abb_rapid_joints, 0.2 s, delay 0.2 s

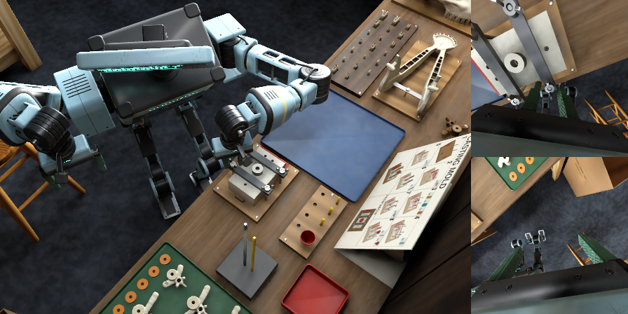R joints 30 131 36 109 138 -97 38, 380 -322 279, 0 0 -100, 0 -100 0, 110. L joints 136 28 -81 112 105 -100 73, 437 85 109, 0 0 -100, -22 -98 0, 32. Torso joints 281. Base. Camera 1021 -187 1201, -47 22 -85, 45 89 -1
T_ROB_R: MoveAbsJ [29.8,131.1,35.6,109.1,138.0,-97.5,37.8], vmax, fine, tool0;
T_ROB_R: g_MoveTo 110.0;
T_ROB_L: MoveAbsJ [135.8,28.1,-80.7,111.8,104.5,-99.6,73.2], vmax, fine, tool0;
T_ROB_L: g_MoveTo 32.4;
Set_torso [280.5];
Set_base [0.0,0.0,0.0];

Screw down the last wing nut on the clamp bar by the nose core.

T_ROB_L: MoveAbsJ [135.2,28.2,-81.0,112.0,103.9,-99.3,72.8], vmax, fine, tool0;
T_ROB_L: g_MoveTo 0.4;
Set_base [-0.1,0.0,0.0];
